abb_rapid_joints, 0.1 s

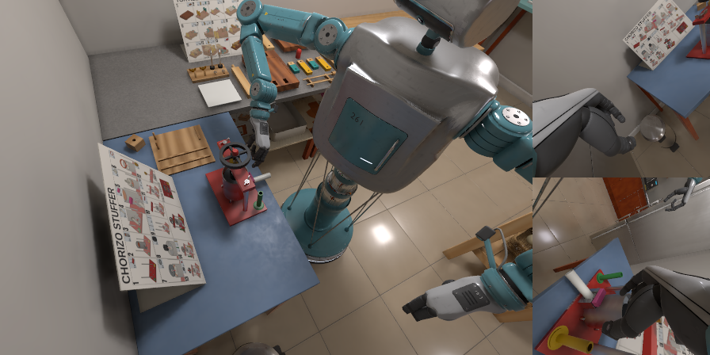R joints 39 84 -69 140 28 -34 3, 356 -254 146, 42 -16 -89, 38 92 1, 38, tips 16 10 124, 15 83 125, 6 44 74. L joints 91 82 -80 120 84 -59 14, 449 334 302, 1 1 -100, -90 43 0, 19, tips 15 -23 124, 16 -70 125, 6 -44 74. Torso joints 350. Base. Camera 754 120 840, -45 -33 -83, -70 71 10
T_ROB_R: MoveAbsJ [38.8,83.7,-69.1,139.9,28.1,-33.5,3.1], vmax, fine, tool0;
T_ROB_R: g_MoveTo 38.0;
T_ROB_R: Set_thumb [15.5,10.3,124.3];
T_ROB_R: Set_index [15.0,83.0,125.2];
T_ROB_R: Set_middle [6.3,43.6,74.2];
T_ROB_L: MoveAbsJ [91.1,82.5,-79.6,119.6,83.8,-59.4,13.7], vmax, fine, tool0;
T_ROB_L: g_MoveTo 18.7;
T_ROB_L: Set_thumb [14.9,-23.3,123.9];
T_ROB_L: Set_index [15.5,-70.5,125.5];
T_ROB_L: Set_middle [6.5,-43.5,74.1];
Set_torso [349.6];
Set_base [0.0,0.0,0.0];

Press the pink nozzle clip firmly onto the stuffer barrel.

T_ROB_R: MoveAbsJ [39.7,96.7,-66.4,143.3,38.8,-28.6,6.9], vmax, fine, tool0;
T_ROB_R: Set_thumb [15.0,9.9,124.3];
T_ROB_R: Set_index [15.0,83.2,125.2];
T_ROB_R: Set_middle [6.3,43.6,73.5];
T_ROB_L: g_MoveTo 18.4;
T_ROB_L: Set_thumb [14.7,-23.1,123.9];
T_ROB_L: Set_index [15.7,-70.0,125.4];
T_ROB_L: Set_middle [5.7,-43.8,73.6];
Set_base [0.0,-0.1,0.0];
